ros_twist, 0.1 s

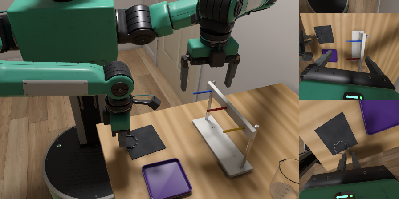R 451 149 848, 0 0 -100, 100 -5 0, 18. L 437 378 1012, 0 0 -100, 0 100 0, 110. Camera 960 145 1403, -77 12 -63, 15 99 0

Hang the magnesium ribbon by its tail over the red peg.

right_twist: {linear: {x: -0.003, y: 0.006, z: -0.067}, angular: {x: 0.00, y: 0.00, z: 0.00}}
right_gripper: {position: 0.018}
left_twist: {linear: {x: 0.000, y: 0.000, z: 0.000}, angular: {x: 0.00, y: 0.00, z: 0.00}}
left_gripper: {position: 0.110}
